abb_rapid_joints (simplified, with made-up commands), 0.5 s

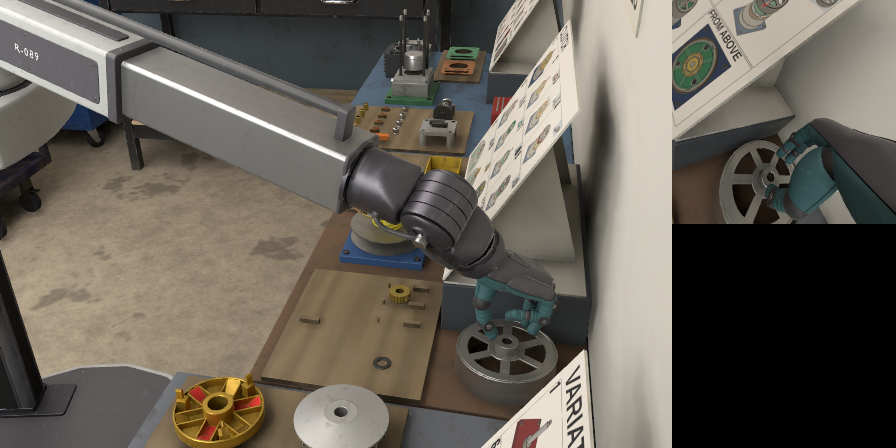R joints 31 78 306 32 -54 -59, 817 -348 77, 1 0 -100, 97 26 1, 38, tips 15 21 122, 24 74 123, 6 74 123, -9 31 78, -18 32 70. Torso joints 702. Base. Camera 606 -1083 660, -1 87 -50, 100 -1 -4
MoveAbsJ [30.6,77.8,306.2,32.4,-54.2,-59.3], v10, fine, tool0;
g_MoveTo 37.9;
Set_thumb [15.3,21.2,122.1];
Set_index [23.9,74.0,123.3];
Set_middle [6.3,74.0,123.0];
Set_ring [-8.8,31.4,78.3];
Set_little [-18.0,32.2,69.9];
Set_torso [702.2];
Set_base [0.0,0.0,0.0];

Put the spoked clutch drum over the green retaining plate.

MoveAbsJ [30.6,75.9,309.9,33.1,-52.5,-60.6], v50, fine, tool0;
g_MoveTo 37.6;
Set_thumb [15.4,21.4,122.0];
Set_middle [6.3,73.7,123.2];
Set_ring [-9.1,31.3,76.8];
Set_little [-17.4,32.7,70.3];
